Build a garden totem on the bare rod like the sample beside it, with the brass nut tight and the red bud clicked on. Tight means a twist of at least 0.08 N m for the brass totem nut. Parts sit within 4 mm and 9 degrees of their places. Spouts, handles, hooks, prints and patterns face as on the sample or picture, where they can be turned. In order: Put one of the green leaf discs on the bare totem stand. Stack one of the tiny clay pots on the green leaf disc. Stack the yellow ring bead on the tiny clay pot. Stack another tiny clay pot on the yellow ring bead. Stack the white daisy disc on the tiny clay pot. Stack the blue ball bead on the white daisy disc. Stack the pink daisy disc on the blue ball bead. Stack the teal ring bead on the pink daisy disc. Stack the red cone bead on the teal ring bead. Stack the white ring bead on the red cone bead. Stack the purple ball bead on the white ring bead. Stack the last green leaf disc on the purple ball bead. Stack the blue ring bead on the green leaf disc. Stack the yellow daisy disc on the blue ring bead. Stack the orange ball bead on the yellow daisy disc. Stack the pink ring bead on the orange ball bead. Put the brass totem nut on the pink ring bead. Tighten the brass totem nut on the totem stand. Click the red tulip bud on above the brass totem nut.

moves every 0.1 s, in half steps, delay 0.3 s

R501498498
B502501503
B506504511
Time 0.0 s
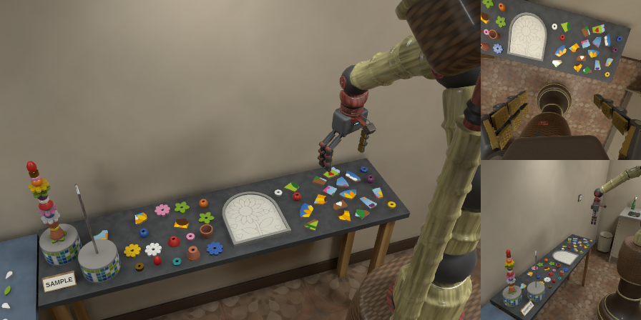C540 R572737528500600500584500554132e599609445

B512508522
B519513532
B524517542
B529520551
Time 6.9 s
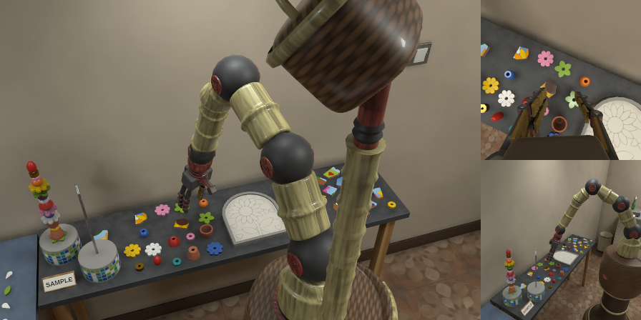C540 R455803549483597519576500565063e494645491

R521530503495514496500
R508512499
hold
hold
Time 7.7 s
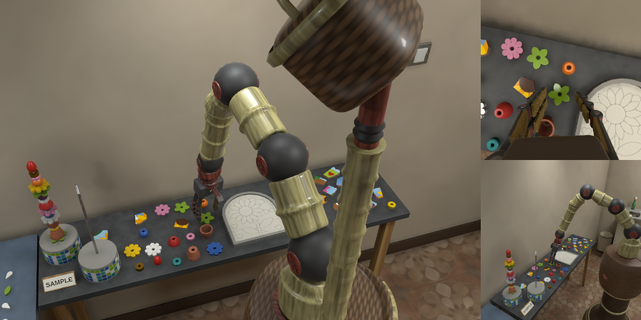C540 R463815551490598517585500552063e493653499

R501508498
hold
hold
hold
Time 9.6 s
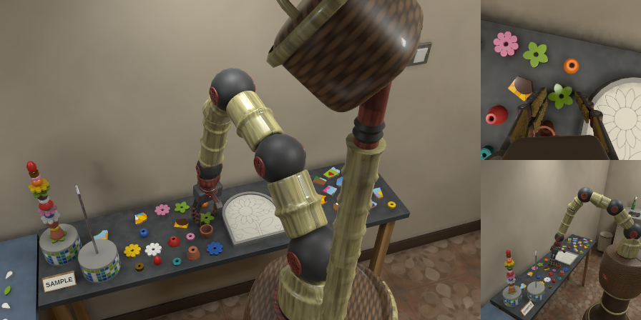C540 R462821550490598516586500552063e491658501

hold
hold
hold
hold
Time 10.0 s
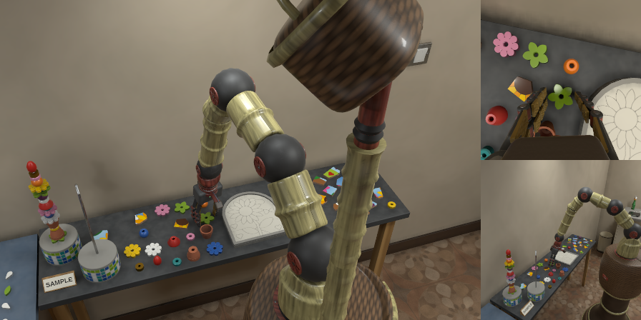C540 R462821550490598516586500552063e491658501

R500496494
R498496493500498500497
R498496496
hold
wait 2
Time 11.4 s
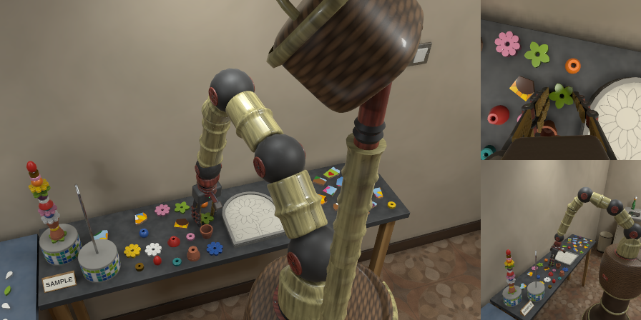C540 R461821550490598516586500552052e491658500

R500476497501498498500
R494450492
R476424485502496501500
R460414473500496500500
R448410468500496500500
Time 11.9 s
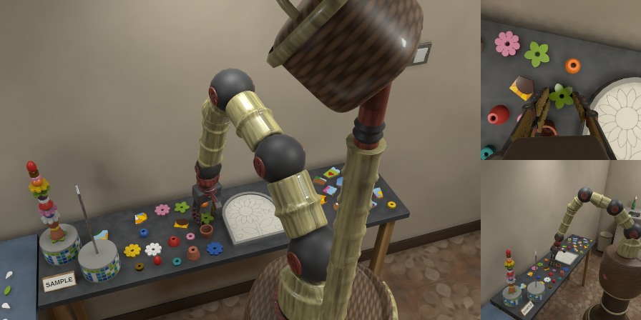C540 R461818550490598516585500552052e491654498

R445410465498496499500
R442410466497494500500
R441410464499494502500
R442412463500494500500
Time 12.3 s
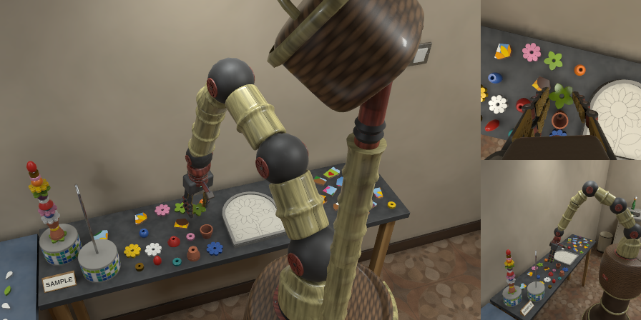C540 R454803545490598517584499554052e490644490

R444410464500496500500
R442410466499496502500
R441412464499494502500
R441412464498494499500
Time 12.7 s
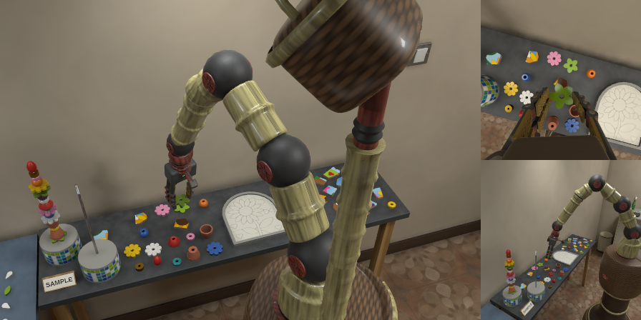C540 R440782537489598516581499558052e490631475

R441410464498496499500
R441412464499496502500
R440412466499494502500
R438416464
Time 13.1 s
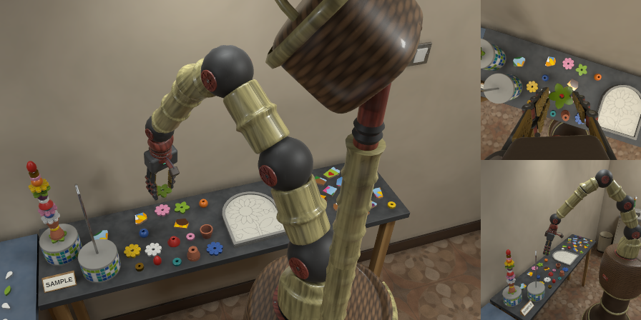C540 R429766531489598516579499561052e490625467

R435416465500496500500
R435418462
R435418462502496501500
R434420461
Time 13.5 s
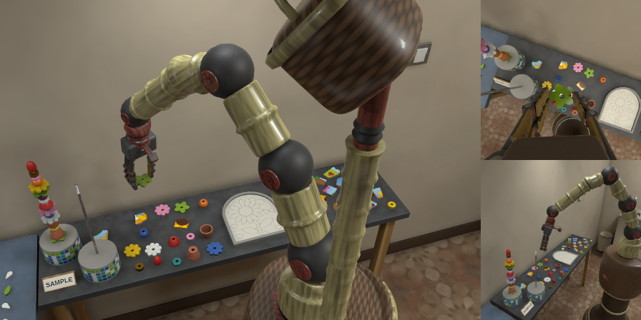C540 R414746523489598515577500563052e490620457

R432424459499496502500
R436434460499496502500
R442446463500496500500
R454464468500496500500
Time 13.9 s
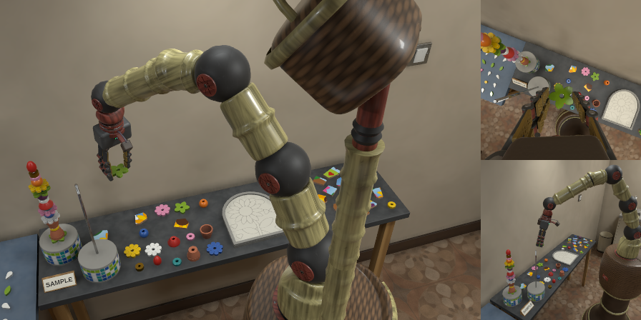C540 R399730515488598515576499565052e487619451

R467480477
R485492487
hold
hold
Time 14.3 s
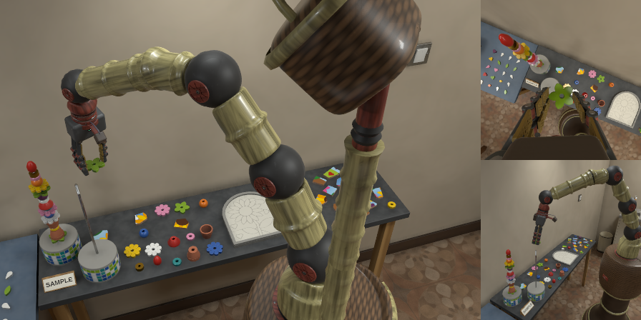C540 R387720508488598514574499568052e483620449

hold
hold
hold
hold
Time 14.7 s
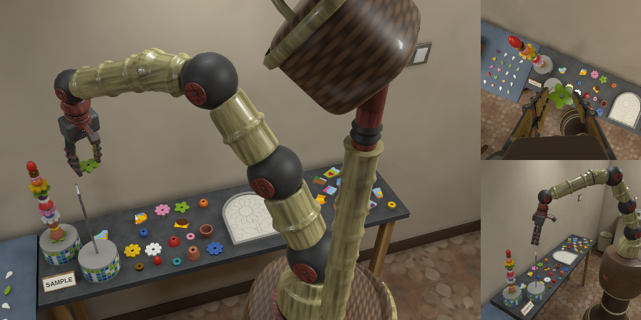C540 R386720507487598514574500568052e483620449

hold
hold
R506498500
hold
R503496500
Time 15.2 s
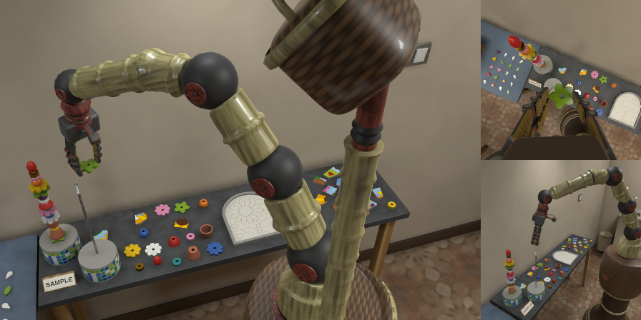C540 R386720507488598514574500568052e483620449

hold
R500496497
R493498483
R485498471
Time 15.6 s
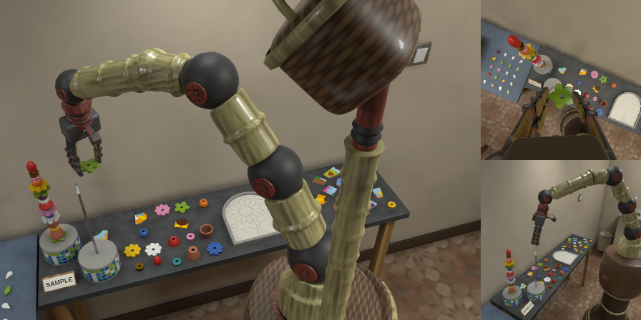C540 R386720507487598514574500568052e483620449

R480498462
R480498462
R482504463
R484510467499498502500
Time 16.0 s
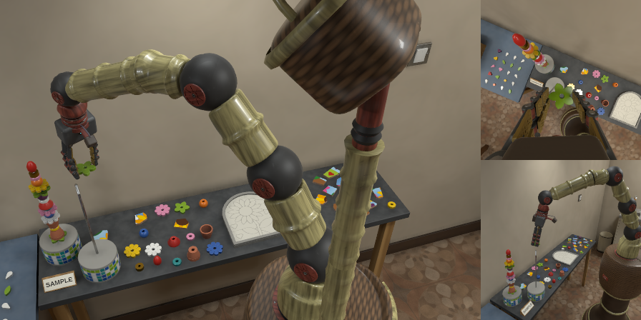C540 R383720502488598514574499568052e481620447

R492518479
R498520490
R501512498
hold
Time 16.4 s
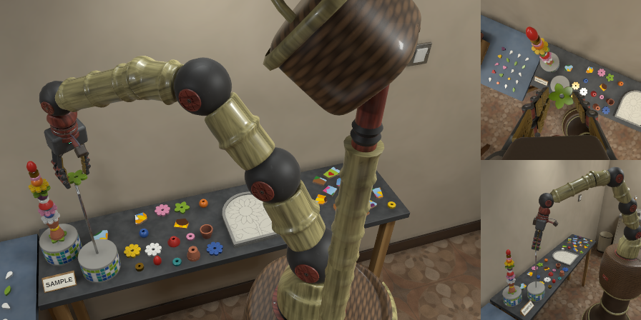C540 R379723496487598514573500568052e479621445

R504496501
hold
R503498500
R502500501
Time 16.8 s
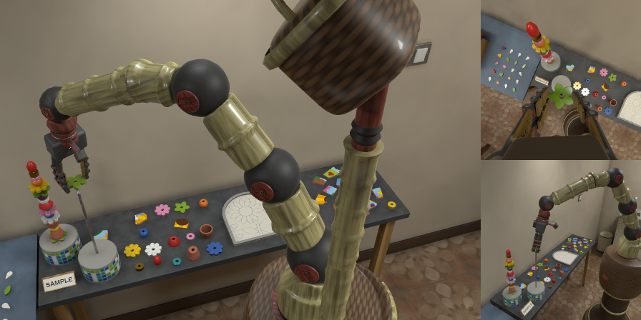C540 R379725496487598514573500568052e479622445

R502504501
R503504500
R503504500
R503504500
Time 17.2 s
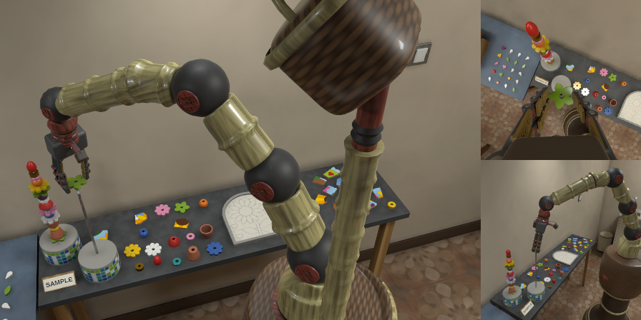C540 R379725496487598514573500568052e479622445

R506506500
R506508500
R503496500500500500500
hold
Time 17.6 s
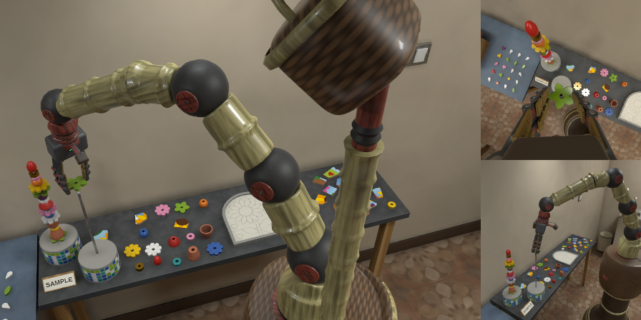C540 R378727496486598514573500568052e478622445

hold
hold
hold
hold
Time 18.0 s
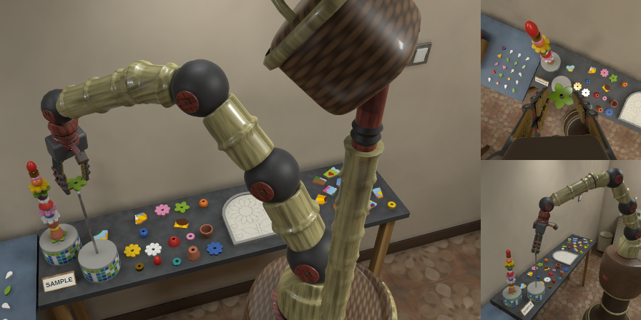C540 R379727496486598514573500568052e478622445

R504490501
R506486500
R506486500
hold
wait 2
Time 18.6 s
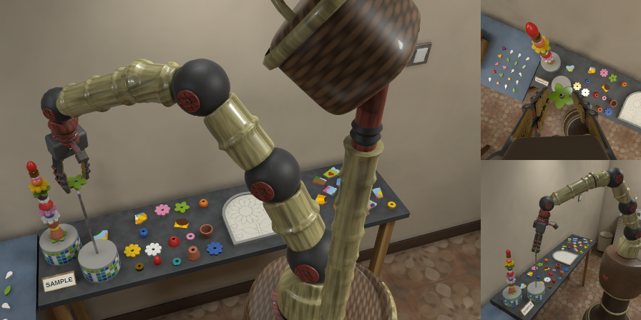C540 R379725496486598514573500568052e479621445

R502498501
R503502500
R503504500
R501506498
R501504498
R503504500
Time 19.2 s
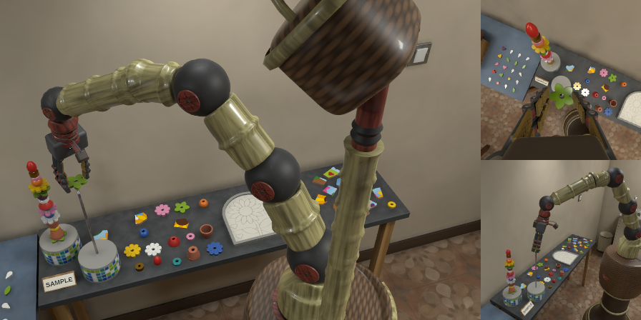C540 R379726496486598514573500568052e479622445

R504506501
R506510500
R503496500500500500500
hold
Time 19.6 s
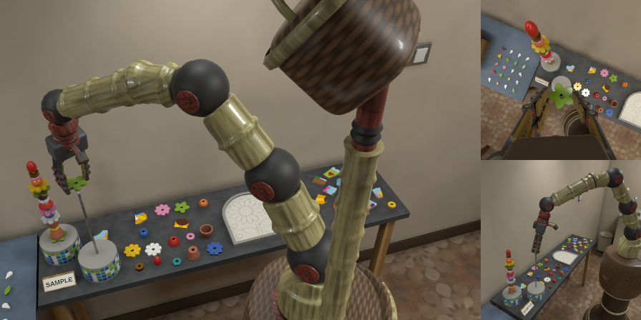C540 R379727496486598514573500568052e479622445

hold
hold
hold
R500492500
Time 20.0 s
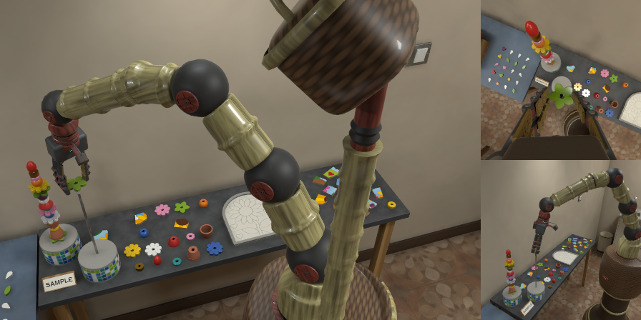C540 R378727496486598514573500568052e479622445

R500486497
hold
hold
hold
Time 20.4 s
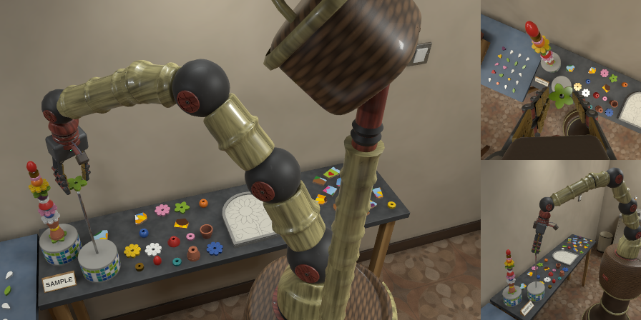C540 R378726496486598514573500568052e479622445

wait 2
R503500500
R503504500
R504506501
R503504500
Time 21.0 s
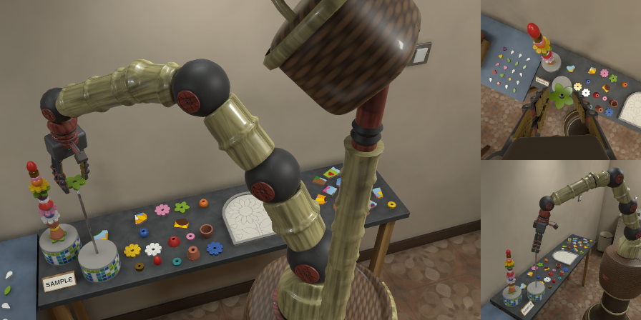C540 R378725495486598514573500568052e479621445

R503504500
R503504500
R503504500
R503502500
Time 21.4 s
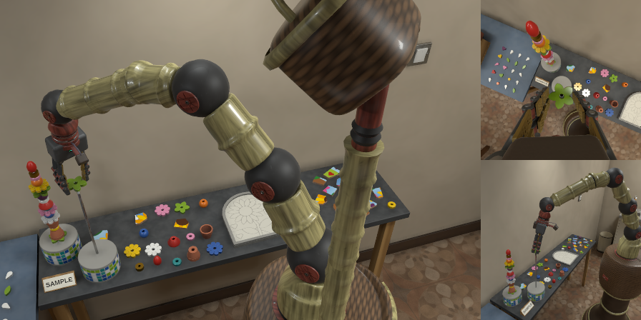C540 R378727496486598514573500568052e478622445

hold
hold
hold
R503524500503500503500
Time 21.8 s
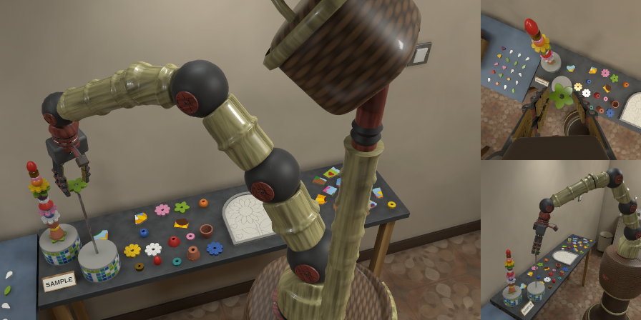C540 R378728496486598514573500568052e478622445

R504554498506498505500
R505580497511492512500
R505588497515486516500
R505594497514480515500
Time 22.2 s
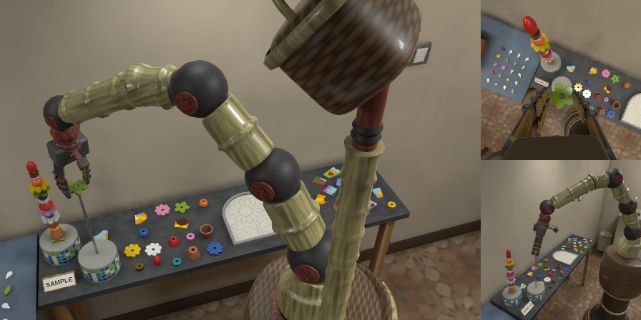C540 R378734496484597516573500569052e477623445

R504598498509474511500
R504600498503470505500
R503602500500468503500
R503600500500468500500
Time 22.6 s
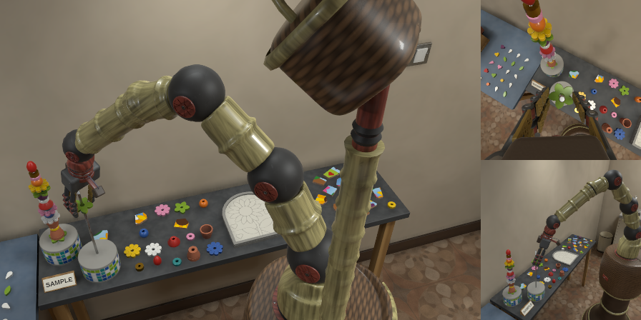C540 R379754495473594522563500578052e475626446

R503600500500470500500
R501598498500472500500
R501596498499476502500
R501586498499484502500
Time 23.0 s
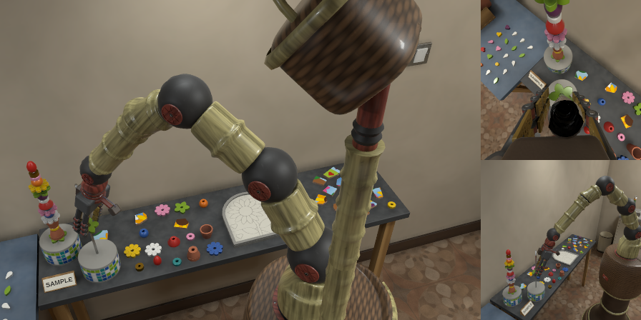C540 R379776496468593516544500590052e467636453

R498574499500490500500
R498554499
R498534499
R500514497
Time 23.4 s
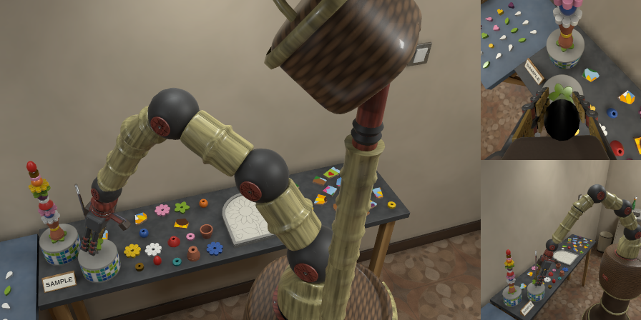C540 R379796496466593511532500595052e460648459

R500500497500500503515
hold
hold
hold
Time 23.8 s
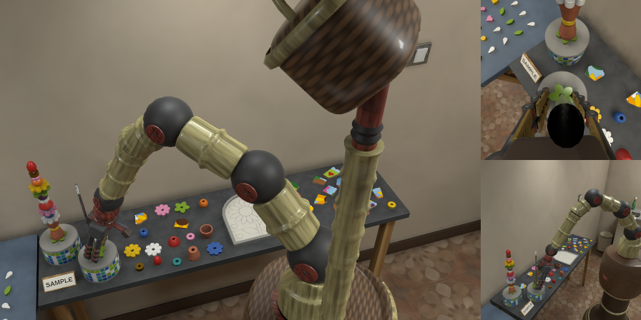C540 R379801496466593511531500595052e458651460

hold
hold
hold
hold
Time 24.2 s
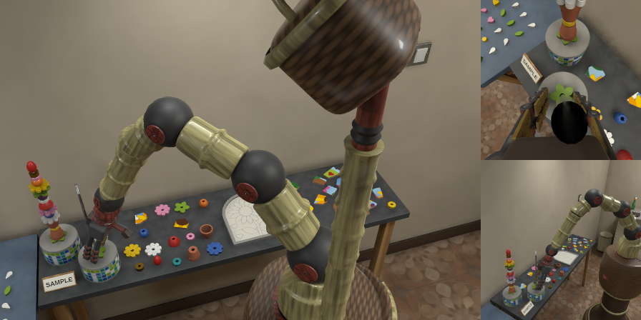C540 R379801496466593511531500595060e458651460

hold
hold
R525490493
R550480485500498500490
R570472481500496500500
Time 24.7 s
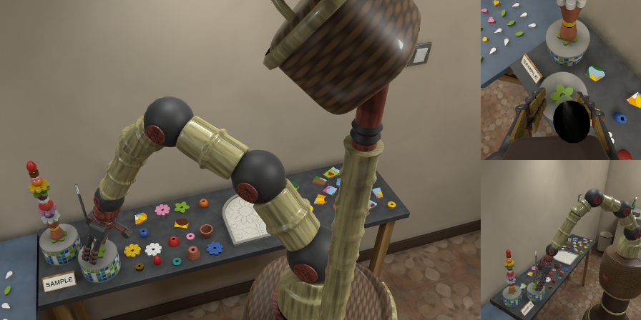C540 R379801496465593511531500595067e458651459

R582474482500490497500
R595482498498480496500
R599492515498470493500
R598498527498466493500
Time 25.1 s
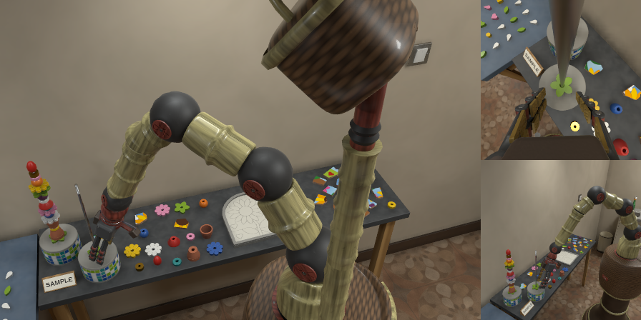C540 R389797493465593511529500596065e467644457

R594502532499464492500
R594504529499464492500
R595506528499466492500
R598512527502466491500
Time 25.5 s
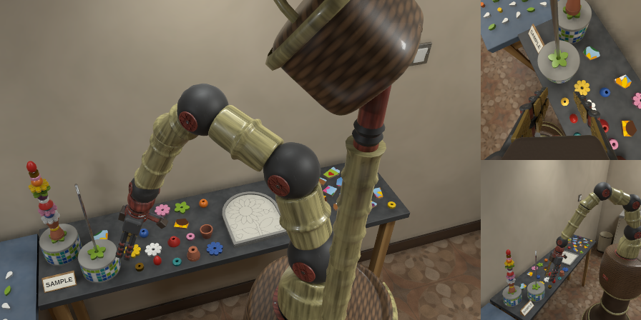C540 R410795496467594503508500600057e481643460

R603518529504466493500
R603522529502468494500
R598526530502470494500e528516541
R587532528502472494500e518518543
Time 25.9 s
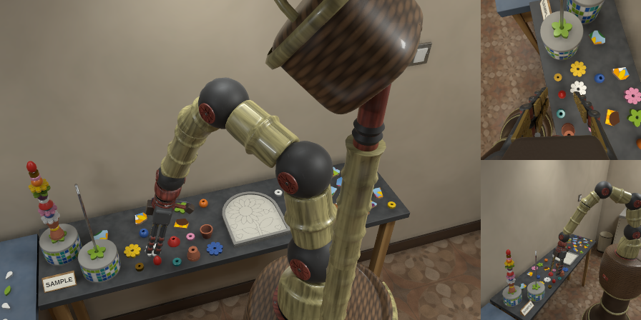C540 R427797501472596496485500599057e489643464

R574536522502474494500
R551534515501480496500
R527526508501486496500
R511514502
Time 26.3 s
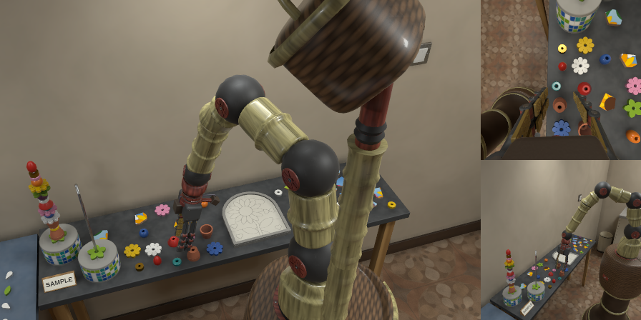C540 R449804508476597491461499592057e498647473

R504504498501498498500
hold
hold
R500514497
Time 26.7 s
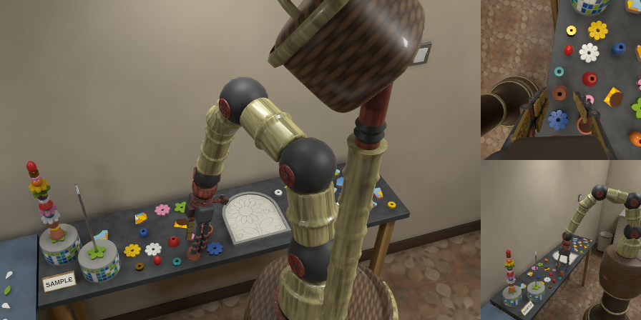C540 R455809510479597489453500588057e498650476

R495532496
R497544495
R497540497500500500495
R501532496
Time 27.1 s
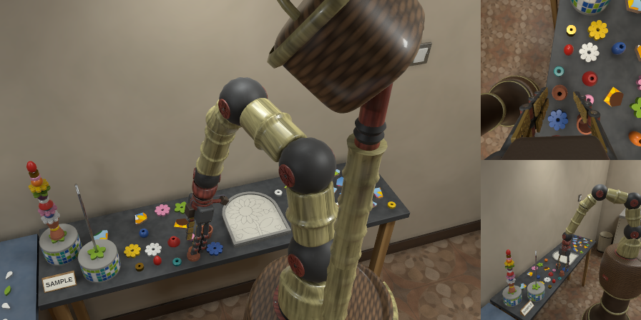C540 R454812509479597489453500588057e496653477

R501520498
R503508497
hold
R500500500503500500479
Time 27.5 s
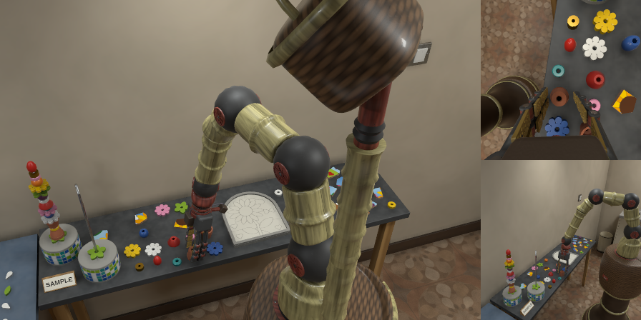C540 R454819509480597489453500588057e495658480

hold
hold
hold
hold
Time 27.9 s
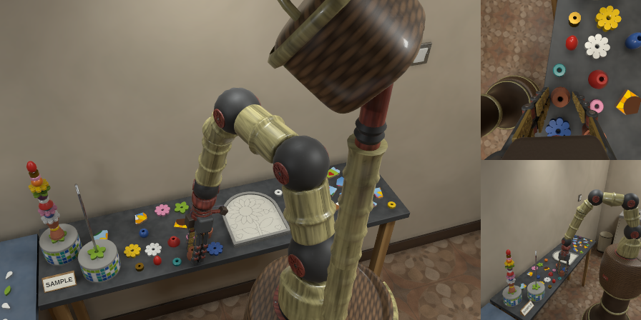C540 R454821509481597489453501588047e494659480

R500500500
hold
hold
R497474500503504503500
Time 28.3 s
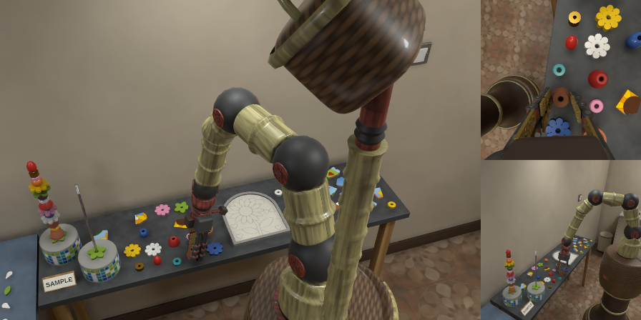C540 R454821509481598489453501588041e494659480

R490446499503510503500
R473420492502518501500
R455410485497524500500
R442408484497526500500
R438410486500528500500
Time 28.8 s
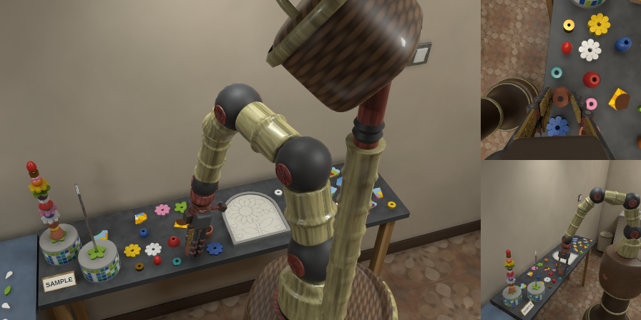C540 R452814509479597492458499591041e495655477

R438408486500530500500
R441404486499530502500
R447402488499530502500
R454400489497530500500
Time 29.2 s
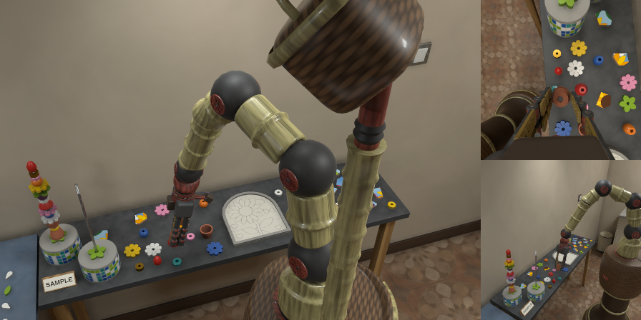C540 R438792506478597497480499598041e494638466

R458396490499532502500
R463396491500534500500
R464396490500534500500
R463396491498532499500
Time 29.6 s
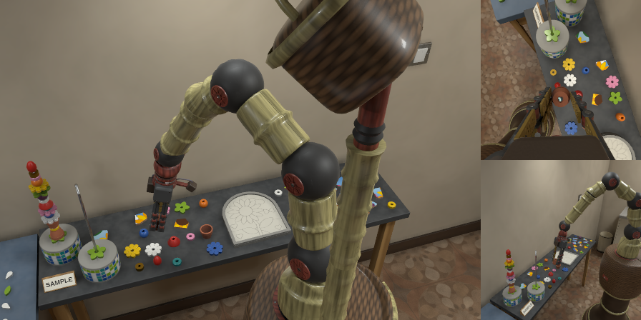C540 R427772504477597501503499600041e496626456

R457398492499532502500
R451402492499534502500
R443410490500534500500
R433414489500532500500
